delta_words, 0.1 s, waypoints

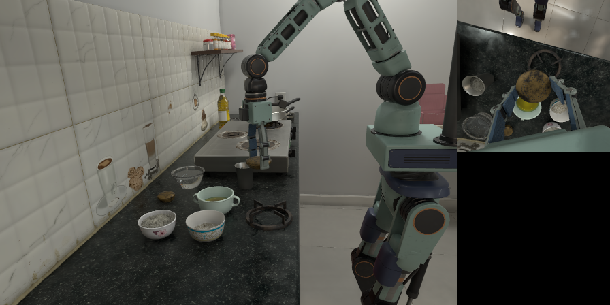R 73 318 946, 1 100 -1, 29 -1 -96, 79. Base. Camera 501, -2 29 96, 100 6 0

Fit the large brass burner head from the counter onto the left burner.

R right 8 up 1 away 78 tipaway 1 cw 5 close 6 B500500500
